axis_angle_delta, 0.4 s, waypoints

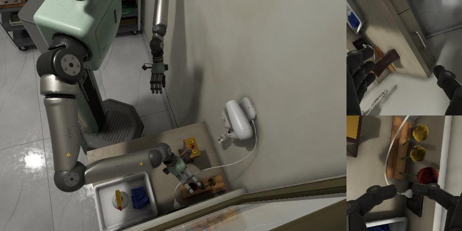R 602 -356 975, 59 -9 -80, 61 -60 52, 20, tips 0 -20 129, 23 101 131, 0 18 131, -23 101 131. L 355 81 942, 33 -62 -71, 19 78 -60, 94, tips 0 57 145, 23 -55 147, 0 -55 147, -23 -55 146. Base. Camera 445 -581 2064, 2 42 -91, 96 26 14

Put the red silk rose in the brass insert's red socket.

right position: 0.0 -0.4 -0.5; rotation: 0.37 -0.53 -0.76 25.8; thumb: 0.0 0.0 0.0; index: 0.0 0.3 -0.2; middle: 0.0 0.0 0.0; ring: 0.0 0.1 -0.1
left position: 0.0 0.0 0.0; rotation: -0.98 0.17 0.04 0.1; gripper: 9.5; thumb: 0.0 0.0 0.0; index: 0.0 0.0 0.0; middle: 0.0 0.0 0.0; ring: 0.0 0.0 0.0
base: 0.0 0.0 0.0
